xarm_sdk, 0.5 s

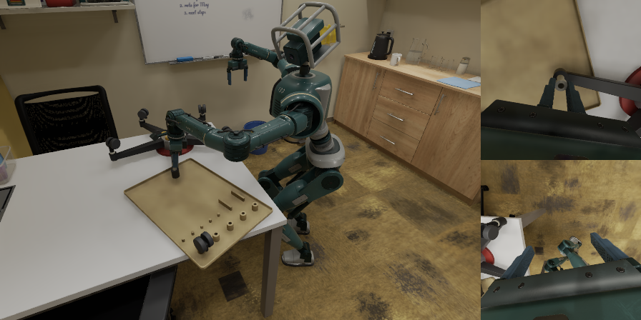R 368 -401 232, 1 0 -100, -70 -72 -1, 110. L 552 296 96, 15 5 -99, 33 -94 1, 22. Base. Camera 168 1187 733, 10 -82 -56, -99 -11 -1
right.set_servo_cartesian([367.8, -401.0, 232.2, -179.7, -0.4, -44.2])
right.set_gripper_position(850)
left.set_servo_cartesian([552.1, 296.0, 96.0, 179.7, -9.1, 19.4])
left.set_gripper_position(167)
base.move(0.0, 0.0, 0.0)

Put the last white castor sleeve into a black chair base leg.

right.set_servo_cartesian([367.9, -401.0, 232.1, -179.7, -0.4, -44.2])
left.set_servo_cartesian([555.8, 297.3, 89.9, 179.8, -2.1, 19.3])
left.set_gripper_position(121)
base.move(0.0, -0.1, 0.0)
